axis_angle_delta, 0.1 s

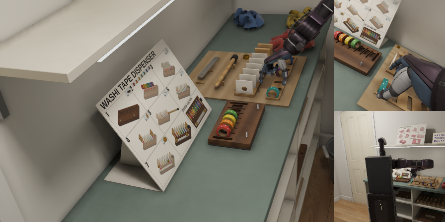R 380 -276 76, 10 31 -95, 95 -30 1, 43, tips 12 1 105, 12 77 105, 5 37 62, -9 34 55, -18 33 49. Base. Camera 488 992 785, 18 -83 -53, -98 -12 -14

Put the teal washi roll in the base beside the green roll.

position: -0.2 -0.3 0.0; rotation: -0.03 0.97 -0.24 0.4; gripper: 4.3; thumb: 0.0 0.0 0.0; index: 0.0 0.1 0.0; middle: 0.0 0.0 -0.1; ring: 0.0 0.0 0.0; little: 0.0 0.0 0.0
base: 0.0 0.0 0.0
